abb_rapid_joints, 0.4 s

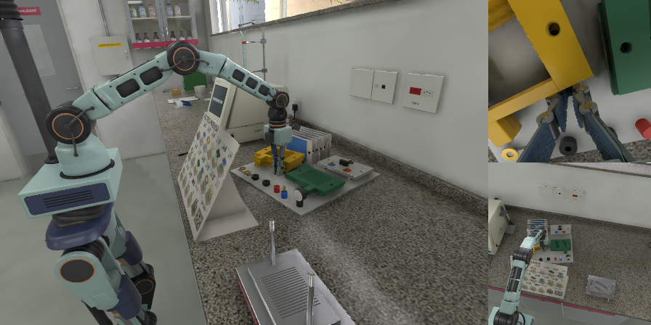R joints 0 61 3 62 -4 57 -12, 673 13 28, 0 0 -100, 27 -96 0, 9. Torso joints 451. Base. Camera 269 -865 498, 26 87 -41, 95 -32 -7
MoveAbsJ [0.2,61.0,3.1,62.0,-3.6,57.3,-12.5], vmax, fine, tool0;
g_MoveTo 9.3;
Set_torso [450.5];
Set_base [0.0,0.0,0.0];

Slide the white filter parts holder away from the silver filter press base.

MoveAbsJ [-4.2,58.9,3.0,66.1,-2.9,55.5,-7.4], vmax, fine, tool0;
g_MoveTo 0.0;
Set_base [0.0,0.1,0.0];
